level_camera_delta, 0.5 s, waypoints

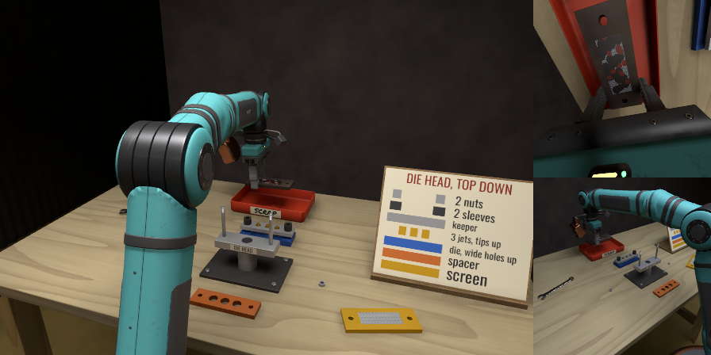R -25 439 1054, 5 100 -2, -33 0 -95, 54. Base. Camera 519, 0 38 93, 100 0 0

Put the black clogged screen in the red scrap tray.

R498517502500500499490 B500500500
